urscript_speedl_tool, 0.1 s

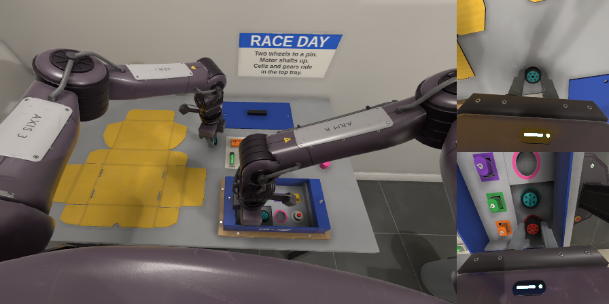R 55 609 180, 0 100 0, -3 0 -100, 29. L -56 625 454, 0 100 0, 29 0 96, 30. Base. Head 7 57. Camera 641, 0 84 54, 100 0 0

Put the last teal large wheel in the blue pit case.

speedl(in_tool([0.000, 0.000, 0.000, 0.00, 0.00, 0.00]), a=5) # right
rq_move(152) # right
speedl(in_tool([0.000, 0.000, 0.000, 0.00, 0.00, 0.00]), a=5) # left
rq_move(255) # left
set_base([0.000, 0.000, 0.00])
set_head([0.00, 0.00])
